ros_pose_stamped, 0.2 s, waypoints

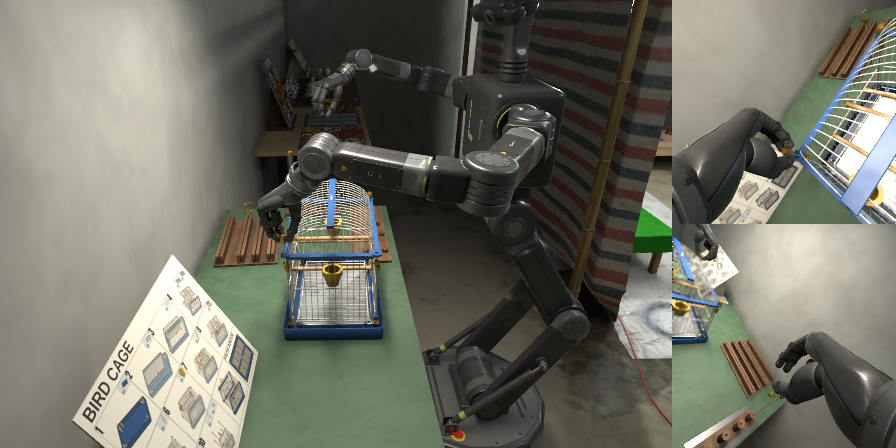R 492 -291 375, 26 22 -94, 72 60 35, 17, tips 15 31 124, 24 63 125, 7 63 125, -10 41 65, -21 39 60. L 567 377 272, 0 0 -100, -90 43 0, 7, tips 14 -34 124, 23 -54 125, 6 -58 125, -10 -43 56, -22 -42 51. Base. Camera 443 1301 752, 1 -90 -44, -100 0 -2
right_pose: {position: {x: 0.4917, y: -0.2909, z: 0.3745}, orientation: {x: 0.416, y: 0.892, z: 0.160, w: 0.073}}
right_gripper: {position: 0.0168}
right_thumb: {thumb_x: 0.0153, thumb_y: 0.0311, thumb_z: 0.1242}
right_index: {index_x: 0.0237, index_y: 0.0626, index_z: 0.1254}
right_middle: {middle_x: 0.0065, middle_y: 0.0631, middle_z: 0.1250}
right_ring: {ring_x: -0.0102, ring_y: 0.0407, ring_z: 0.0655}
right_little: {little_x: -0.0213, little_y: 0.0394, little_z: 0.0596}
left_pose: {position: {x: 0.5668, y: 0.3770, z: 0.2716}, orientation: {x: 0.532, y: -0.846, z: -0.002, w: 0.001}}
left_gripper: {position: 0.0074}
left_thumb: {thumb_x: 0.0143, thumb_y: -0.0337, thumb_z: 0.1241}
left_index: {index_x: 0.0234, index_y: -0.0544, index_z: 0.1250}
left_middle: {middle_x: 0.0055, middle_y: -0.0578, middle_z: 0.1247}
left_ring: {ring_x: -0.0101, ring_y: -0.0433, ring_z: 0.0557}
left_little: {little_x: -0.0220, little_y: -0.0420, little_z: 0.0506}
base: {forward: 0.0000, left: 0.0000, turn_left: 0.000}

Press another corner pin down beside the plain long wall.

right_pose: {position: {x: 0.4915, y: -0.2912, z: 0.3749}, orientation: {x: 0.416, y: 0.892, z: 0.161, w: 0.073}}
right_gripper: {position: 0.0170}
right_thumb: {thumb_x: 0.0153, thumb_y: 0.0312, thumb_z: 0.1243}
right_ring: {ring_x: -0.0103, ring_y: 0.0408, ring_z: 0.0654}
right_little: {little_x: -0.0213, little_y: 0.0394, little_z: 0.0593}
left_pose: {position: {x: 0.5665, y: 0.3766, z: 0.2543}, orientation: {x: 0.533, y: -0.846, z: -0.001, w: 0.001}}
left_gripper: {position: 0.0000}
left_thumb: {thumb_x: 0.0149, thumb_y: -0.0444, thumb_z: 0.1208}
left_index: {index_x: 0.0220, index_y: -0.0490, index_z: 0.1232}
left_middle: {middle_x: 0.0055, middle_y: -0.0520, middle_z: 0.1221}
left_ring: {ring_x: -0.0103, ring_y: -0.0436, ring_z: 0.0555}
left_little: {little_x: -0.0213, little_y: -0.0411, little_z: 0.0513}
base: {forward: 0.0001, left: 0.0002, turn_left: 0.000}
